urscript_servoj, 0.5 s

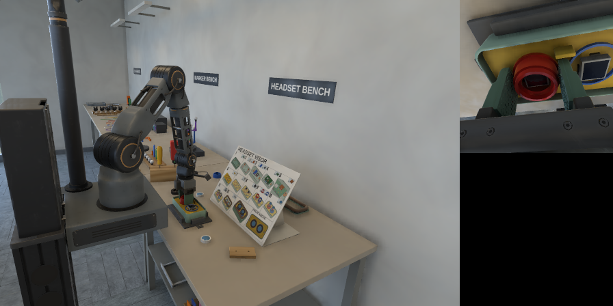R joints -28 39 131 1 10 27, 344 152 59, 1 1 -100, 1 -100 -1, 52. Torso joints 585. Base. Camera -70 -870 610, 50 81 -29, 86 -51 5
servoj([-0.4897, 0.6738, 2.2843, 0.0091, 0.1733, 0.4753])
rq_move(115)
set_torso([0.585])
set_base([0.000, 0.000, 0.0000])

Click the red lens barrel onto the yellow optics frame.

servoj([-0.4902, 0.5964, 2.3054, 0.0068, 0.2296, 0.4780])
set_base([0.000, 0.000, -0.0004])
